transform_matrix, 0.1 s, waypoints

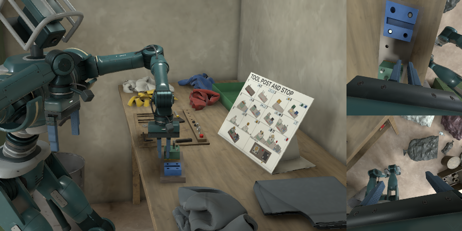R 290 -331 1059, 0 0 -100, 0 -100 0, 110. L 448 90 850, 0 0 -100, -96 -28 0, 18. Base. Camera 857 -1369 1519, -24 92 -32, 97 25 0
right matrix: 1.000 0.000 0.000 0.290 0.000 -1.000 0.000 -0.331 0.000 0.000 -1.000 1.059; gripper: 0.110
left matrix: 0.278 -0.961 0.001 0.448 -0.961 -0.278 0.000 0.090 0.000 -0.001 -1.000 0.850; gripper: 0.018
base: 0.000 0.000 0.000

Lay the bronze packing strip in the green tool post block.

left matrix: 0.277 -0.961 0.002 0.449 -0.961 -0.277 0.000 0.089 0.000 -0.002 -1.000 0.861
